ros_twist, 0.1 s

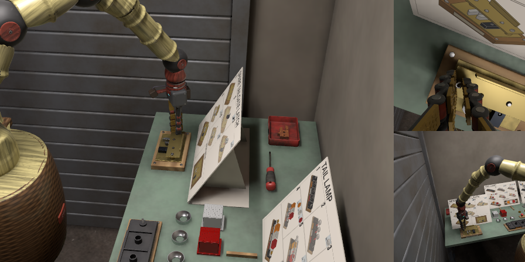R 512 411 63, 0 0 -100, 37 -93 0, 8. Base. Camera 647 -972 1078, -4 80 -59, 100 5 0

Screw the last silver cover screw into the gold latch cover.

twist: {linear: {x: 0.000, y: 0.000, z: 0.000}, angular: {x: 0.02, y: -0.02, z: -2.10}}
gripper: {position: 0.007}
cmd_vel: {linear: {x: 0.000, y: 0.000}, angular: {z: 0.00}}
